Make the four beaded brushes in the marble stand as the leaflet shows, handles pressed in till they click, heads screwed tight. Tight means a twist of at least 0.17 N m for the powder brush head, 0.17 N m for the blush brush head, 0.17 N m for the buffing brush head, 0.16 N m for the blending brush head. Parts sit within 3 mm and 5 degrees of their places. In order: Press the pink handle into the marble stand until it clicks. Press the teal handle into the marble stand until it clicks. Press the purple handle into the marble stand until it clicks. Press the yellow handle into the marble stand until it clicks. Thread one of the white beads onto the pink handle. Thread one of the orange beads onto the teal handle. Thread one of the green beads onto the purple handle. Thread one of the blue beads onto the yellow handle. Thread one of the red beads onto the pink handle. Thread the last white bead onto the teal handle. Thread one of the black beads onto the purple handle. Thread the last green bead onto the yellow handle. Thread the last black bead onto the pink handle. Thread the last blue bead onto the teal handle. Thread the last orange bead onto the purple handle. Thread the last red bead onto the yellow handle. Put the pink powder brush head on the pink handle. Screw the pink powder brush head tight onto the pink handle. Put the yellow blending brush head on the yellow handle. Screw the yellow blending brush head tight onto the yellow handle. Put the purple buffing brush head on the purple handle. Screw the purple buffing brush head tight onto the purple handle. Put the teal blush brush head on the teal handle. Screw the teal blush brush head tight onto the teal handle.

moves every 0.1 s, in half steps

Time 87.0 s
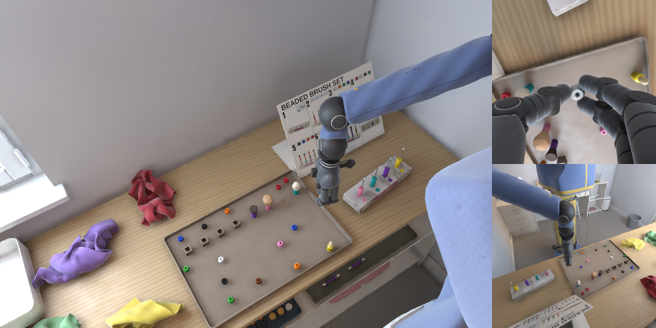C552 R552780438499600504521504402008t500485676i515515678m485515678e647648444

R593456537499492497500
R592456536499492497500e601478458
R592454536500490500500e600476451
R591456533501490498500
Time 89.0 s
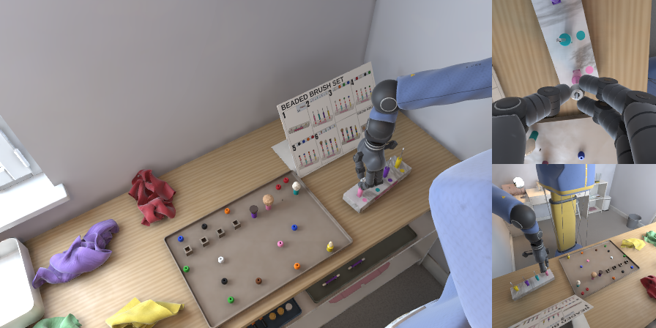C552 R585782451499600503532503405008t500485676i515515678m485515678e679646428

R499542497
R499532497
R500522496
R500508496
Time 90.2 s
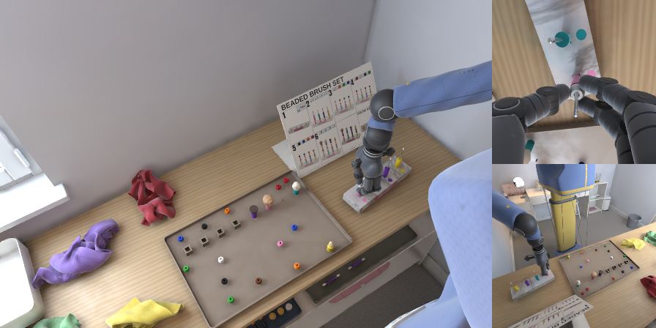C552 R585790451499600504532504405010t500483676i515516677m485516678e677648430

Rt500496500i500505500m500505500
Rt500495500i500505500m500505500
hold
R499492497i500501501
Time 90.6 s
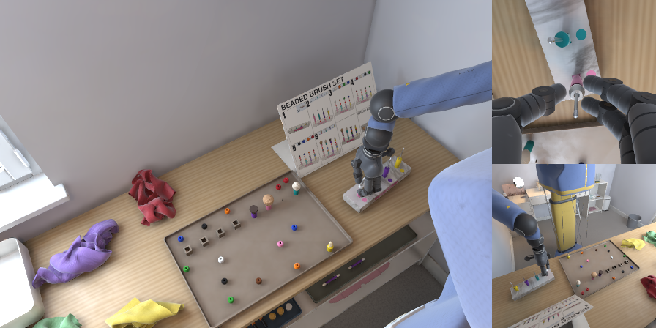C552 R585790451499600504532504405020t500478676i515521677m485521678e677648430

R499466497t500499500
R499440497t500498500i500502500m500502500
R495426491500504500500
R488430483500510500500
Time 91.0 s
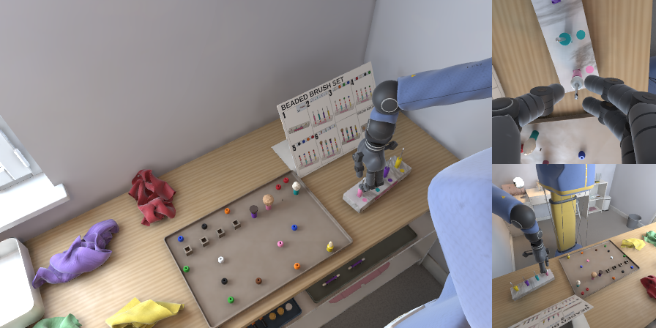C552 R585782451499600504531504405023t500477676i515522678m485522678e680645428

R473462469498520499500
R459496456498530499500
R453512450498536499500e457502528
R454514449498538499500
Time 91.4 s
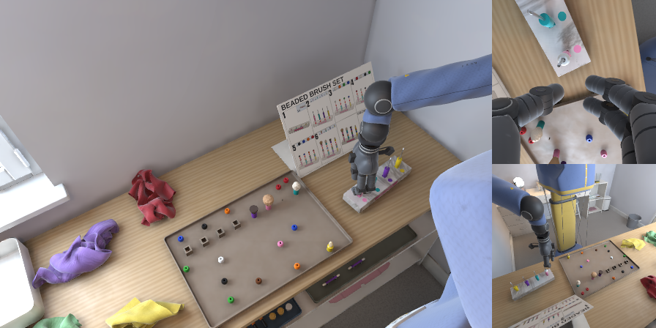C552 R577777443499600504511504401025t500476677i515523678m485523678e675645431

R456512448498536499500
R457512446497536501500
R456512448499536502500
R456512450499536502500
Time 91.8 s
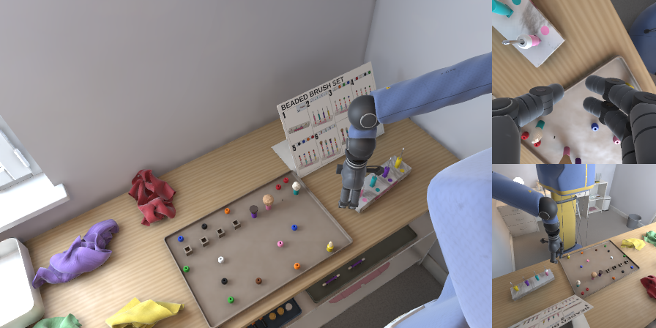C552 R569780433500600503486503401025t500476676i515523678m485523678e664647437

R454512449497536501500e449514522
R456512450498536499500e448512524
R456512450500536500500e445512522
R456512450499536502500
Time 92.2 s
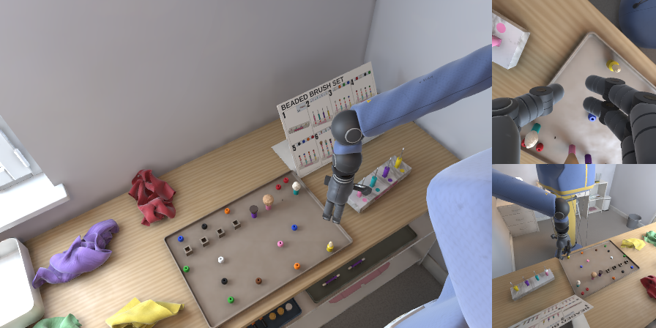C552 R558783422501600503456503410025t500476677i515523678m485523678e651650442

R455512447497536501500
R456514448497536501500
R456512450500536500500
R456512450500536500500
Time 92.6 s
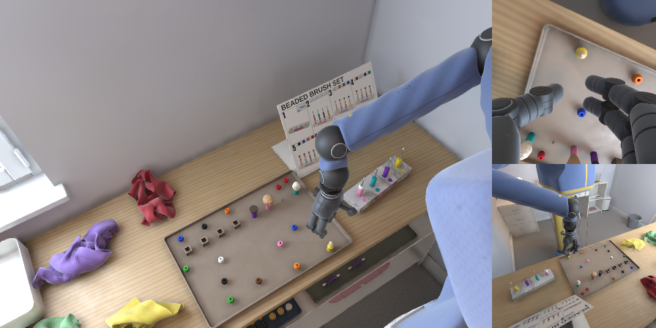C552 R548787411501600502433502426025t500476677i515523678m485523678e637655446

R456512450499534502500e444520510
R456512450497534501500e442518510
R456512450498536499500
R456512448500536500500
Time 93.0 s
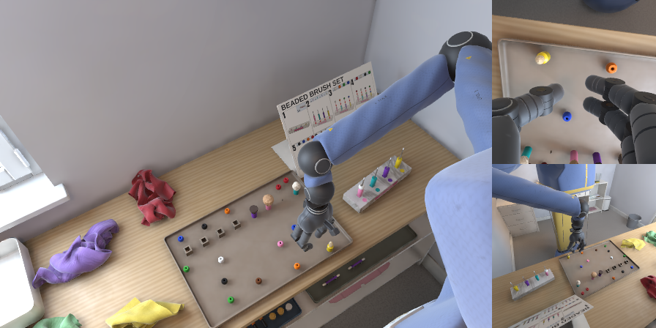C552 R538790400501600501416501446025t500476677i515523678m485523678e622660449

R456512448499536502500
R457514450499534502500
R466520461500528500500
R477526473500518500500e468522498
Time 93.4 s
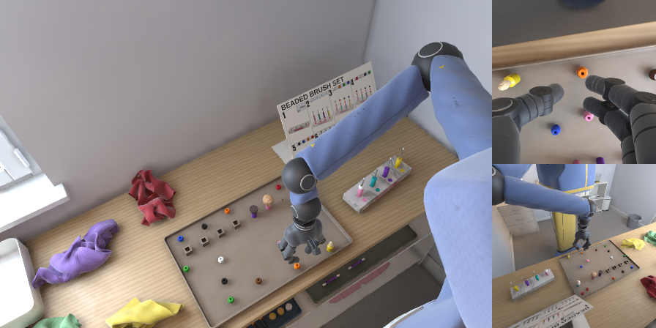C552 R529794391500600501405501469025t500476676i515523678m485523678e609667449

R489518486499510502500
hold
hold
R502496496500498500500
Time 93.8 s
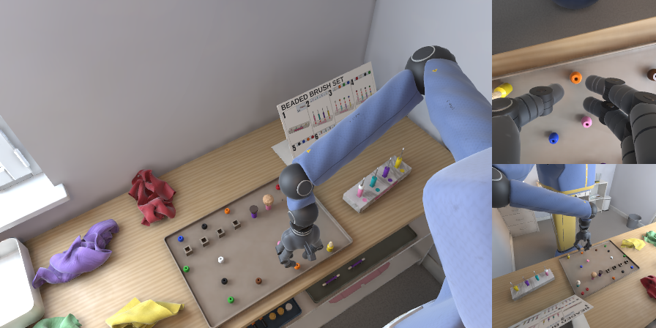C552 R528797389500600500404500473025t500476676i515523678m485523678e607669449

R499500497m500501500
R500516496502500496500t500503499i500498500m500498500
R501532494503500495500t500501500i500501500m500501500
R501540494t500503500i500499500m500499500
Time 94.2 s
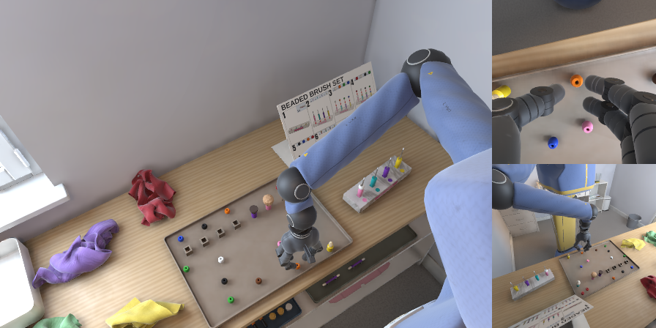C552 R528801389502600501404502473023t500477676i515523678m485523678e604671448

R500538496501500498500t500499500
R502534496501500498500
R502528496t500498500
R499516497
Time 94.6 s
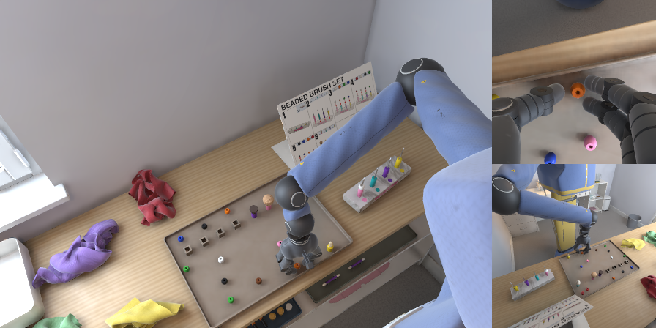C552 R528809388504600501404504473023t500476676i515522678m485522678e602676447

hold
Ri500501501
Rt500503501i500497501m500498501
Rt500504501i500496501m500497501
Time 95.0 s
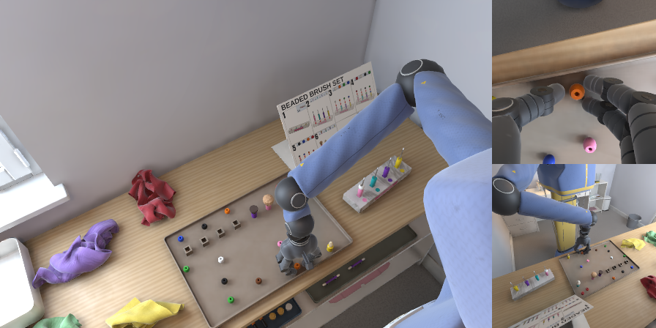C552 R528809388503600501404503473021t500478677i515521678m485521678e602677447

Rt500505500i500496500m500496500
Rt500506500i500495500m500495500
Rt500506500i500495500m500495500
Rt500505500i500495500m500495500
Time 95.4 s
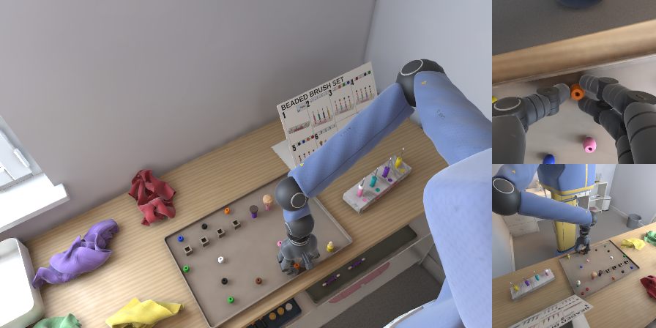C552 R528809389503600501404503473009t500484677i515516678m485516678e602677447

Ri500495500m500495500
Ri500499500m500499500
Rt500506498i500497499m500498499
Rt500506497i500497498
R501496498t500507497i500495498m500496498
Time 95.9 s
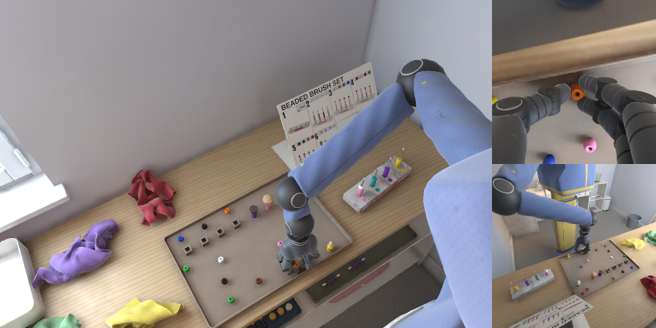C552 R528809389503600501404503473007t500485677i515515678m485515678e602677447

R501476498t500506498e502480505
R499452497
R499444497
R502454496
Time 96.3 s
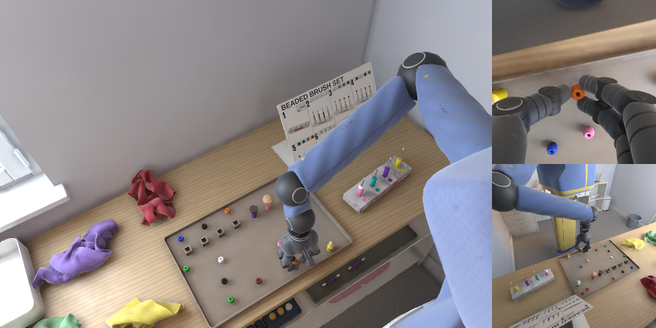C552 R528801389503600501404503473007t500486677i515515678m485515678e603672448

R500472496
hold
hold
hold
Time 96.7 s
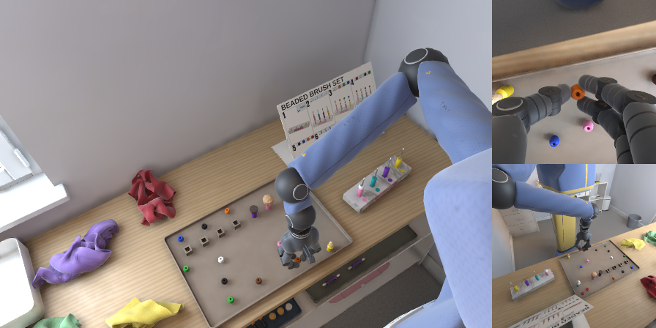C552 R528798388503600501404503473007t500486677i515515678m485515678e603670449

hold
hold
R518488518500488500500
R539478539500474500500
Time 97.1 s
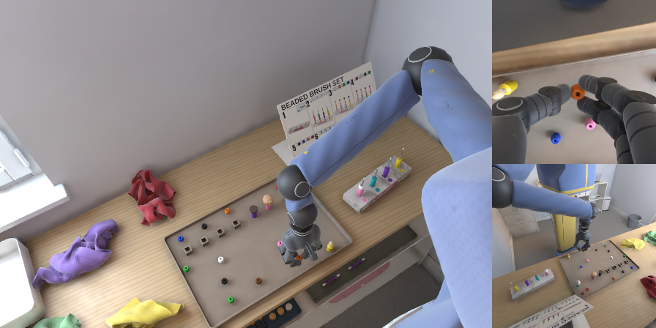C552 R529798390503600501405504469007t500486677i515515678m485515678e605669449

R553472552500466500500e586460502
R556472554500464500500e589458499
R555472556500464500500e592462494
R554472558500464500500e595466488
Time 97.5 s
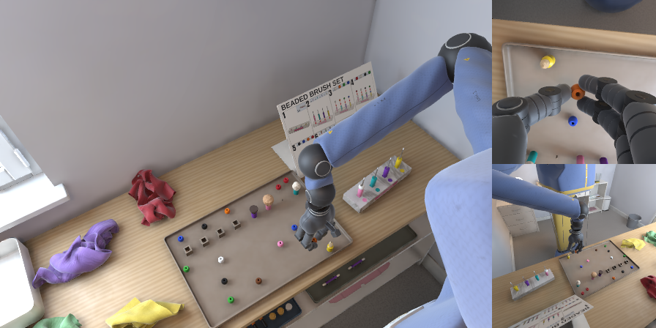C552 R543791404503600502418503442007t500486677i515515678m485515678e624660449

R554470558501462498500e593466487
R556470558503462499500e591468482
R557472557503462499500e593472478
R557470557500462500500e593470474
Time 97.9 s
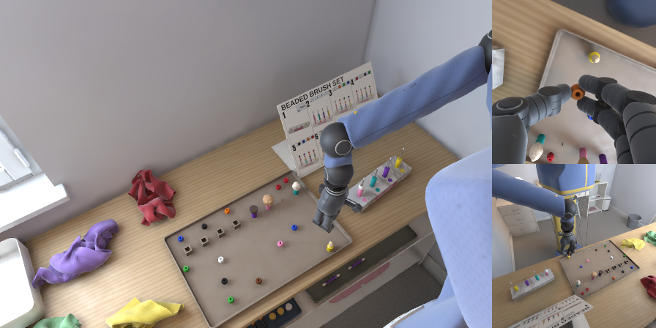C552 R555785417502600503438503421007t500486677i515515678m485515678e643653445

R555472556500464500500e589472472
R554470558503464499500e583474471
R555470556503462499500e580478468
R555472556501462498500e574482467
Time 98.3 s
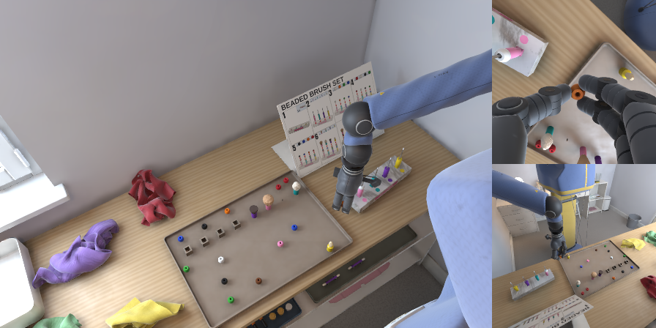C552 R568779430501600503463504407007t500486677i515515678m485515678e661648438

R557472557501462498500e575482465
R554470558501464498500
R555472556501464498500
R555472556502462501500
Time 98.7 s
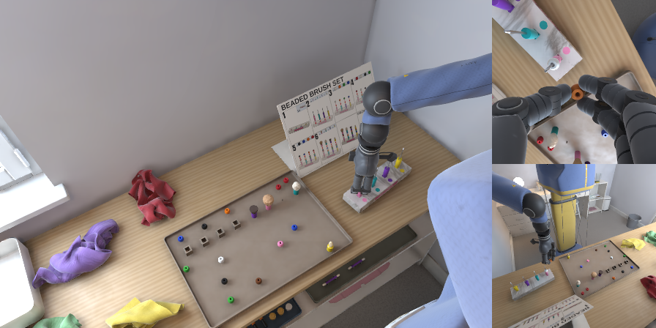C552 R580774443501600503490503401007t500486677i515515678m485515678e676644431

R555470556502462501500
R555470556503464499500
R555472556501464498500
R553474555501464498500
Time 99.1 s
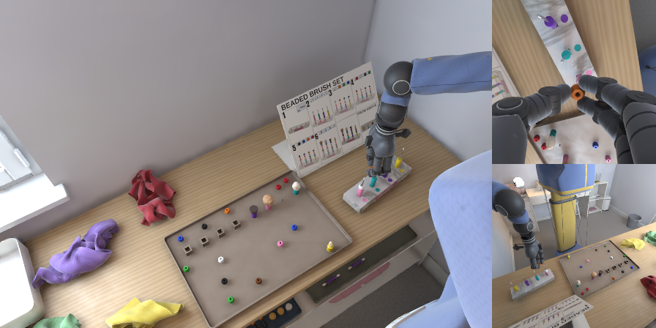C552 R592768456499600503519503402007t500486677i515515678m485515678e687643423

R543488545500470500500
R531504528503480499500
R514506513503490499500
hold
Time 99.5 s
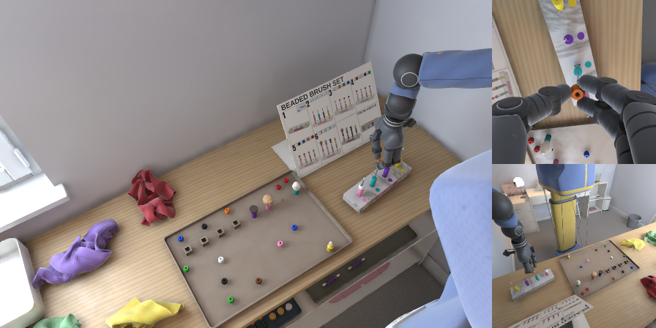C552 R598769462499600503531503405007t500486677i515515678m485515678e691643420

R499496497
hold
R500498496
R500514496e495496506
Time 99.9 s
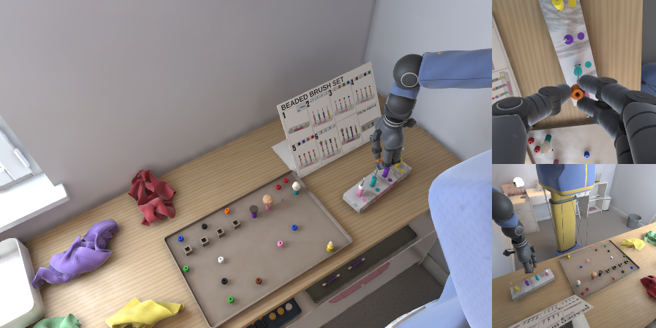C552 R598769462499600504531504405007t500486677i515515678m485515678e691643420

R500530496
R499528497
R499518497
R500514496
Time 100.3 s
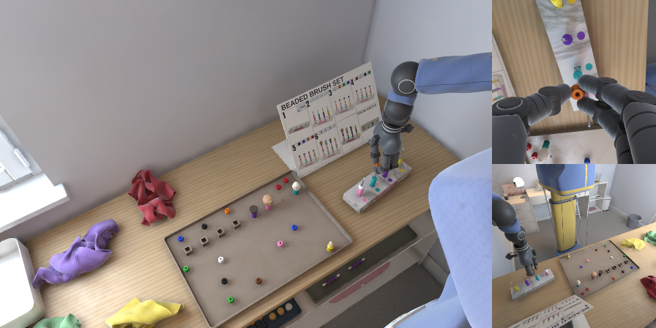C552 R598775462499600503531503405007t500486677i515515678m485515678e689643421

R500518496
R502528496
R501538498
R499544497
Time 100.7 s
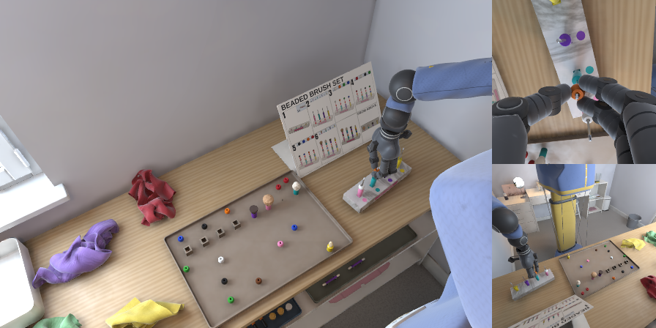C552 R598783462499600503531503405007t500486677i515515678m485515678e687645423

R499542497
R500534496
R499522497
hold
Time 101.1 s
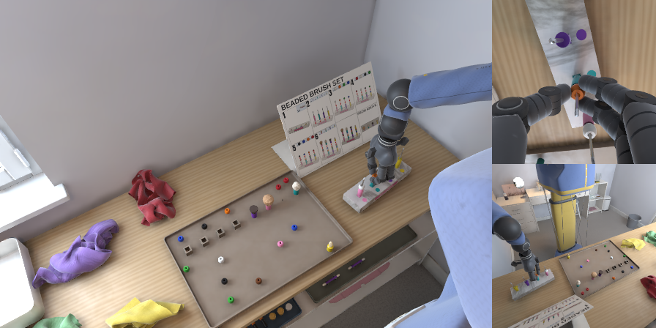C552 R598790462499600503531503405007t500486677i515515678m485515678e685647425

R499500497
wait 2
Rt500504499i500496499m500497500
Rt500501500i500499500m500499500
Rt500499500i500501500m500501500
Rt500498500i500502500m500502500
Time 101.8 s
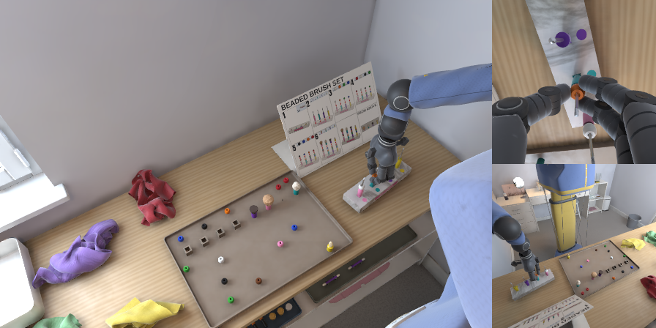C552 R598790462499600504531504405008t500485677i515515678m485515678e685647425

Rt500497500i500504500m500504500
Rt500496500i500505500m500505500
Rt500493499i500507500m500507500
Rt500495499i500504500m500503500
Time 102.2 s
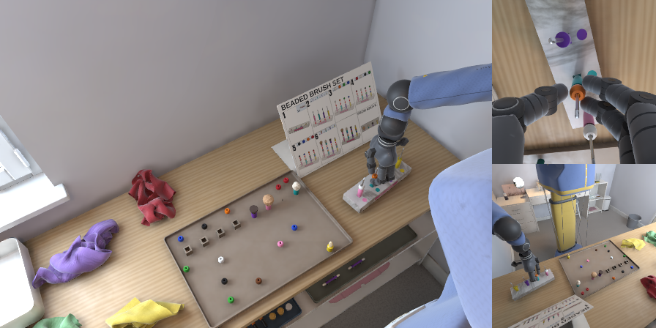C552 R598790462499600504531504405018t500480677i515521678m485520678e685647425

Ri500501500
hold
R501490498
R501466498
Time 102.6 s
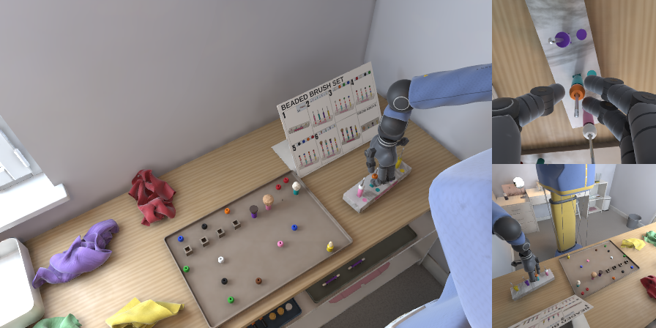C552 R598790462499600504531504405022t500477676i515522678m485522678e685647424

R499436497t500499500i500501500m500501500
R496410494
R489404486t500499500
R460444463498500499500e488486512
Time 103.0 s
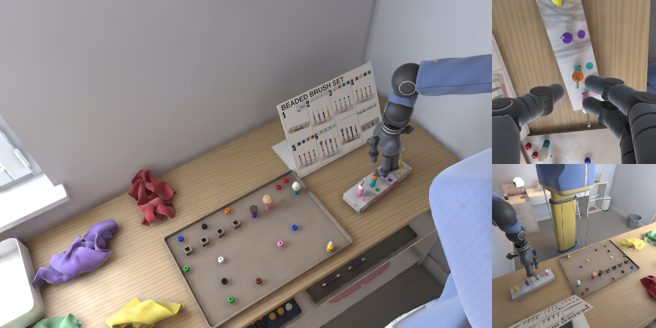C552 R597773461499600504531504405024t500476676i515523678m485523678e690644420

R428490443
R411512432
R412516428
R415512428498500499500e429506546
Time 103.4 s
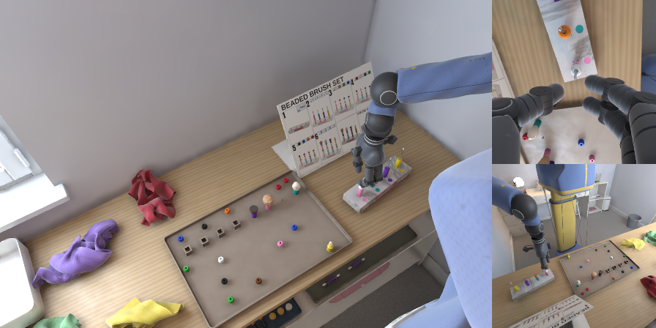C552 R580774448499600504531504405024t500476676i515523678m485523678e678644429

R418512427e424504546
R417512428e424510543
R418514427497500501500e416516539
R416512430e410512539
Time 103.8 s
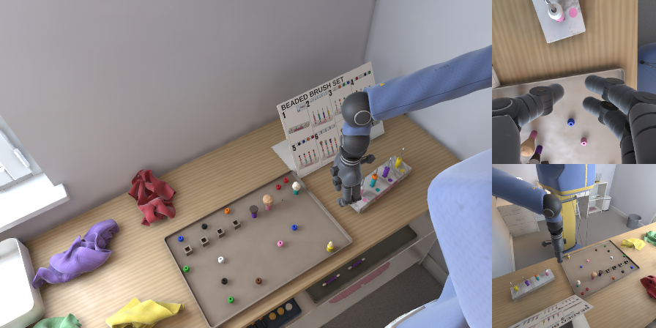C552 R562777433500600503531503405024t500476676i515523678m485523678e659646439

R414512429
R415514428
R415514428
R416512430498498499500e392520525
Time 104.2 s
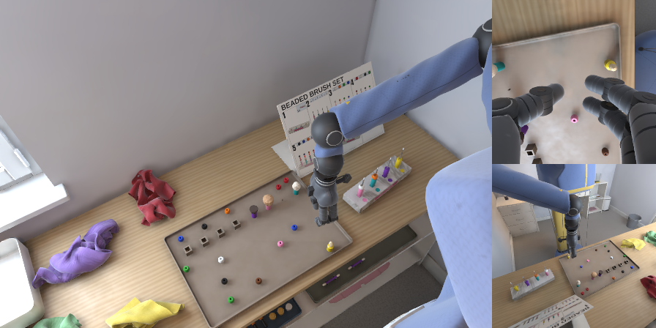C552 R543781418500600503531503405024t500476676i515523678m485523678e636650447

R416512430e388518521
R414512429e390522516
R416512430e395526509
R417514428497500501500e390524502
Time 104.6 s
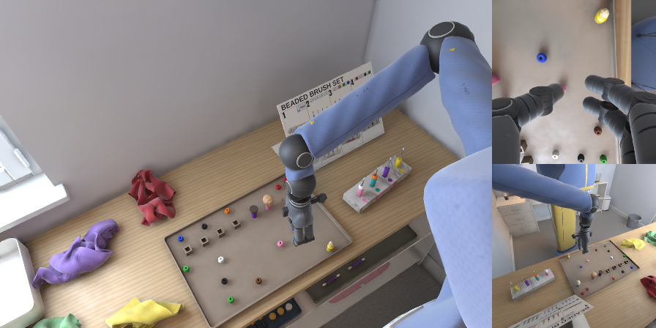C552 R527784405500600502532502405024t500476676i515523678m485523678e609655451

R417514428
R416514430
R416512430
R416512430e390526480
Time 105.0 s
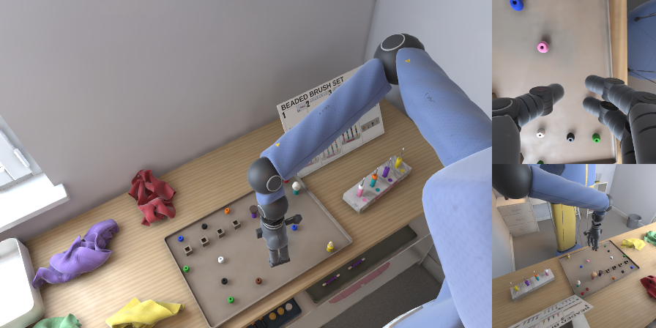C552 R506788388500600501532501405024t500476676i515523678m485523678e583660449

R416512430500500500500e391522476
R415514428e394526471
R417514428e402526468
R418514431499500502500e407526463
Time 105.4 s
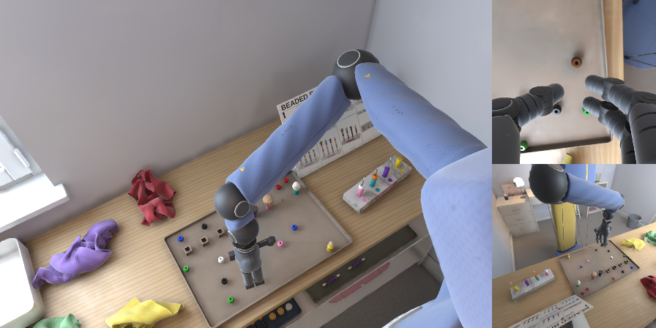C552 R489791375500600501531501405024t500476676i515523678m485523678e558666442

R423514438e417522464
R443520452e440526468
R466522470500500500500
R485516484
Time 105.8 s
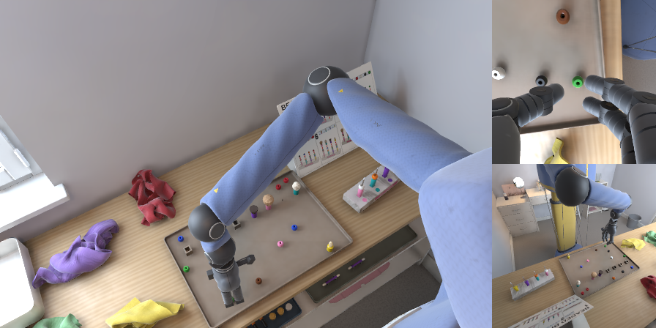C552 R474796363501600500531500405024t500476676i515523678m485523678e543671435

hold
hold
hold
R500516496502500501500
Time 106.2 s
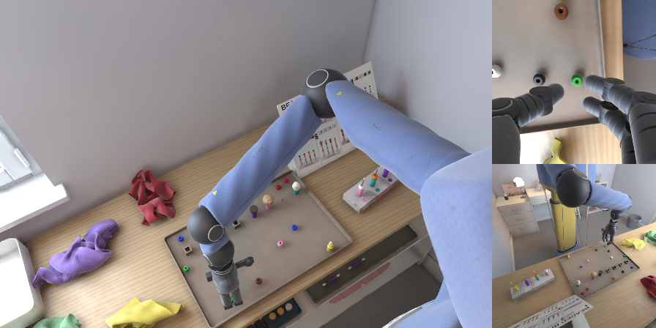C552 R474797363500600500531500405024t500476676i515523678m485523678e542671435

R498534495504500502500
R500540496505500503500
R501538498
R501534498
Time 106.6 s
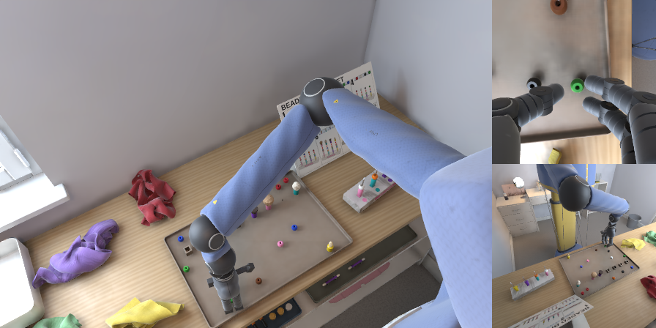C552 R474805362499600503531503405024t500476676i515523678m485523678e541677433

R502530496
R501516498
R499504497
R499500497t500504500i500497500m500497500
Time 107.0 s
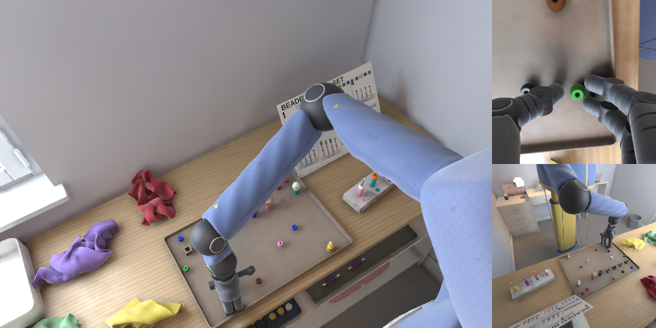C552 R474809362499600503532503405024t500476676i515522678m485522678e542680432

Rt500505500i500496500m500496500
hold
Rt500505500i500496500m500496500
Rt500505500i500496500m500496500
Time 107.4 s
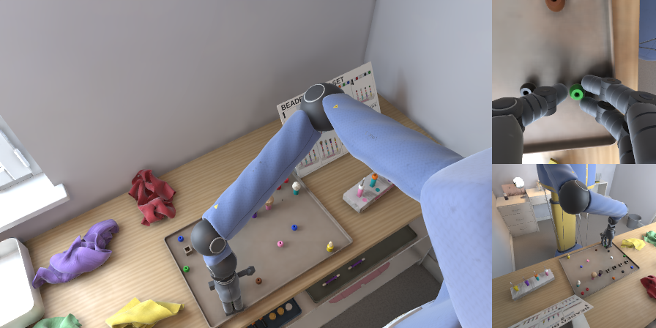C552 R474809362499600503532503405014t500481676i515518677m485518678e542680432

Rt500505500
Rt500505500i500497500m500496500
Rt500499500i500496501m500501501
Rt500502499i500499500m500499500
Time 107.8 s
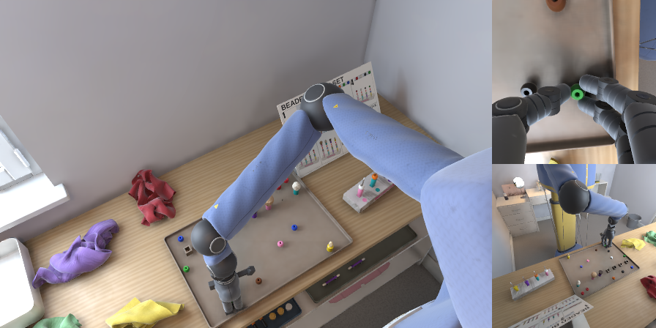C552 R474809362499600503532503405009t500485677i515516678m485516678e542680432

Rt500505498i500498499m500498499
R501496498i500499499
R501476498i500498499m500497499
R499452497i500497499m500496499e495468506
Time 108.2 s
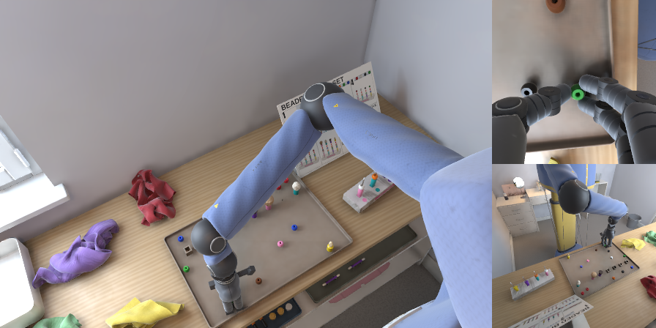C552 R474807362499600503532503405008t500486676i515516678m485516678e542679432

R499444497
R502454496
R501472498
Rt500503499m500497499
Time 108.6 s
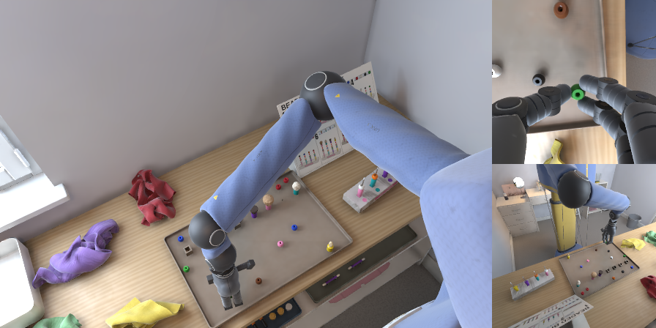C552 R474798362499600503531503405008t500486676i515516678m485516678e541672434

Ri500498499m500498499
hold
R499498497
Rm500497499
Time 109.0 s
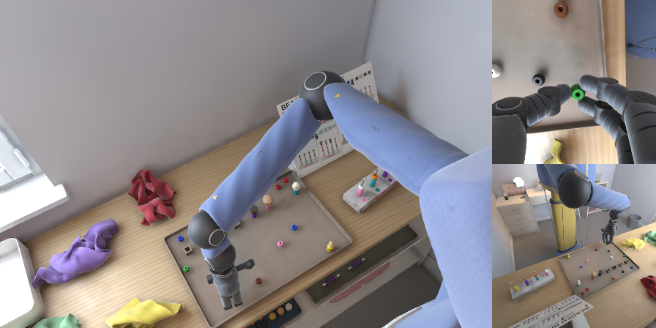C552 R474798362499600503531503405008t500486677i515516678m485516678e541672434

R509488504
R523470516
R545464535
R568472553e581470539
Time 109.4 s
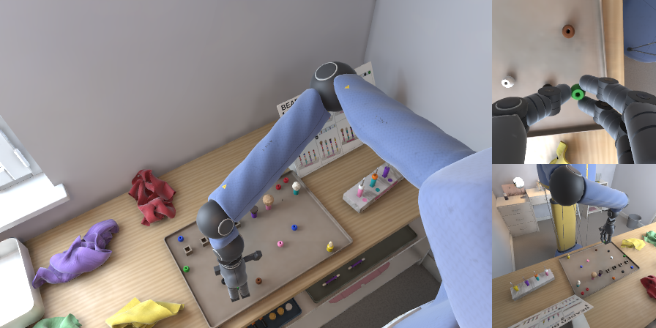C552 R481793368499600503531504405008t500486677i515516678m485516678e548669438

R581478562
R584480565
R584480565
R583480563e613474528
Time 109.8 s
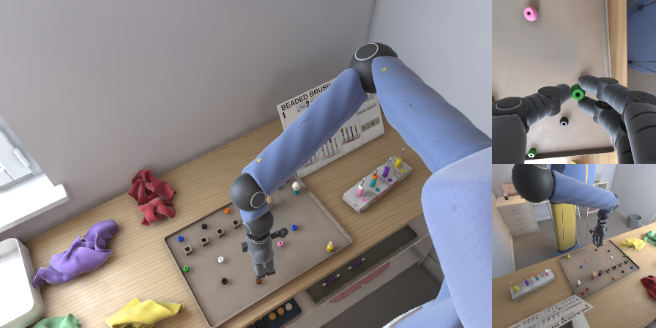C552 R500789383498600503531503405008t500486677i515516678m485516678e571663447

R583480563e615468525
R584480565e620470518
R583480567e624476511
R584482565e626476506
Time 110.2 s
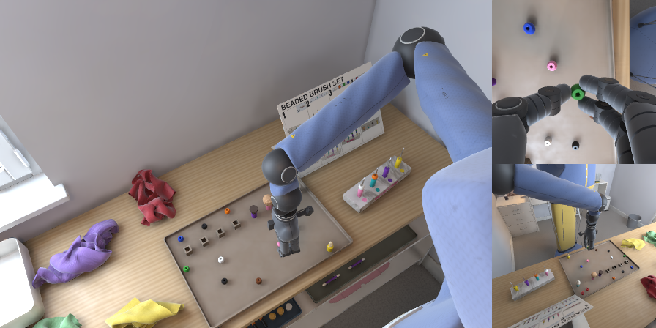C552 R518785398499600503532503405008t500486677i515516678m485516678e597656451

R584480565e625476499
R582480564e625474494
R582480564
R584480565
